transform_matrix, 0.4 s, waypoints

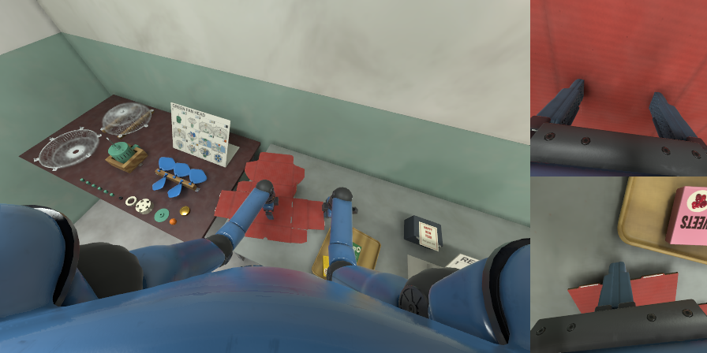R 446 -296 22, 0 0 -100, -100 7 0, 0. L 466 -8 17, -1 -17 -99, 100 -6 0, 94. Base. Camera 95 4 911, 54 4 -84, 7 -100 0
right matrix: -0.069 -0.998 -0.002 0.446 -0.998 0.069 -0.003 -0.296 0.003 0.001 -1.000 0.022; gripper: 0.000
left matrix: 0.059 0.998 -0.010 0.466 0.984 -0.060 -0.169 -0.008 -0.170 0.000 -0.986 0.017; gripper: 0.094
base: 0.000 0.000 0.000

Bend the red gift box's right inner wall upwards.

right matrix: -0.070 -0.998 0.008 0.449 -0.989 0.070 0.129 -0.286 -0.130 0.001 -0.992 0.040
left matrix: 0.058 0.998 -0.010 0.465 0.983 -0.059 -0.173 -0.008 -0.174 0.000 -0.985 0.007
